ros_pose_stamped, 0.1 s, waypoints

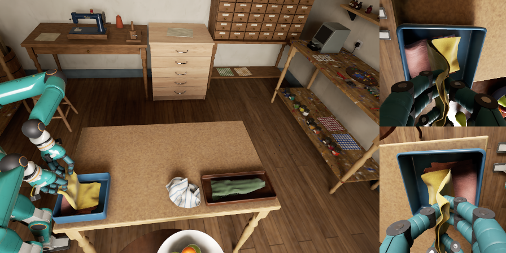R 385 -63 167, 28 17 -95, -96 1 -28, 0, tips 0 -7 146, 12 6 148, -12 5 147. L 390 16 168, 28 -19 -94, 96 -1 29, 0, tips 0 7 146, 12 -4 147, -12 -5 148. Base. Camera 770 -598 1000, 15 71 -69, 99 -14 7
right_pose: {position: {x: 0.3853, y: -0.0628, z: 0.1673}, orientation: {x: -0.703, y: 0.692, z: -0.041, w: 0.160}}
right_gripper: {position: 0.0000}
right_thumb: {thumb_x: 0.0000, thumb_y: -0.0072, thumb_z: 0.1463}
right_index: {index_x: 0.0115, index_y: 0.0058, index_z: 0.1479}
right_middle: {middle_x: -0.0115, middle_y: 0.0046, middle_z: 0.1467}
left_pose: {position: {x: 0.3903, y: 0.0157, z: 0.1679}, orientation: {x: 0.708, y: 0.685, z: 0.034, w: 0.169}}
left_gripper: {position: 0.0000}
left_thumb: {thumb_x: 0.0000, thumb_y: 0.0066, thumb_z: 0.1463}
left_index: {index_x: 0.0115, index_y: -0.0045, index_z: 0.1474}
left_middle: {middle_x: -0.0115, middle_y: -0.0047, middle_z: 0.1478}
base: {forward: 0.0000, left: 0.0000, turn_left: 0.000}

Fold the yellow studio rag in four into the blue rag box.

right_pose: {position: {x: 0.3784, y: -0.0637, z: 0.1586}, orientation: {x: -0.703, y: 0.694, z: -0.033, w: 0.150}}
right_thumb: {thumb_x: 0.0000, thumb_y: 0.0169, thumb_z: 0.1326}
right_index: {index_x: 0.0115, index_y: -0.0135, index_z: 0.1381}
right_middle: {middle_x: -0.0115, middle_y: -0.0119, middle_z: 0.1385}
left_pose: {position: {x: 0.3845, y: 0.0156, z: 0.1591}, orientation: {x: 0.705, y: 0.690, z: 0.026, w: 0.160}}
left_gripper: {position: 0.0002}
left_thumb: {thumb_x: 0.0000, thumb_y: -0.0172, thumb_z: 0.1328}
left_index: {index_x: 0.0115, index_y: 0.0147, index_z: 0.1378}
left_middle: {middle_x: -0.0115, middle_y: 0.0138, middle_z: 0.1384}
base: {forward: -0.0001, left: 0.0002, turn_left: 0.000}
